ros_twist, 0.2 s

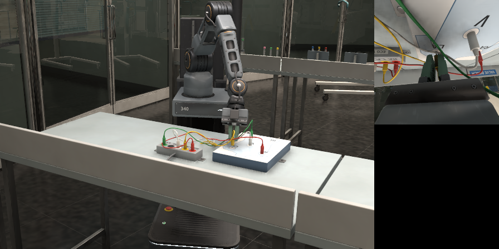R 539 178 77, 50 -4 -86, 6 100 -1, 10. Base. Camera 2110 188 598, -95 -11 -29, -12 99 1

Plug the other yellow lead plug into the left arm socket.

twist: {linear: {x: 0.001, y: -0.001, z: -0.022}, angular: {x: 0.00, y: 0.00, z: 0.00}}
gripper: {position: 0.000}
cmd_vel: {linear: {x: 0.000, y: 0.000}, angular: {z: 0.00}}
